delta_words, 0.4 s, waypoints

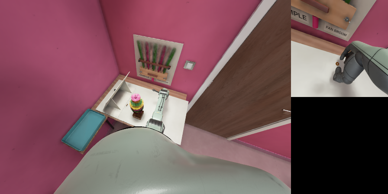R 176 893 640, -16 98 11, 59 0 81, 18, tips 22 30 129, 23 83 131, 8 52 90, -14 49 79. Base. Head -14 55. Camera 972, 0 82 57, 100 0 0

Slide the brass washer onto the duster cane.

R right 17 down 26 away 20 tipnear 1 cw 2 tipright 1 open 1t500500500m500500500r500500500 B500500500 E500500
